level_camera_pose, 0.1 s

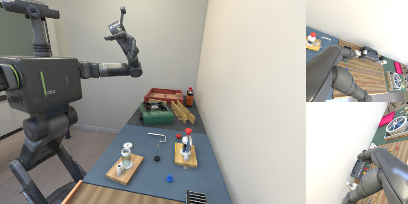R -422 -8 219, 98 17 14, 12 10 -99, 96, tips 15 -12 123, 21 106 124, 4 106 125, -13 107 122, -28 104 102. L -133 -33 612, -22 30 -93, -92 -38 10, 96, tips 15 12 123, 21 -106 124, 4 -106 125, -13 -107 122, -28 -104 102. Base. Camera 1327, 1 32 95, 100 -4 0
R394498305598517514512510401096t500500500i500500500m500500500r500500500l500500500 L467492403478530407408462510096t500500500i500500500m500500500r500500500l500500500 B500500500

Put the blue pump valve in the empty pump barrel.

R401497308596506526523527407096 L467492403478529407408462510096
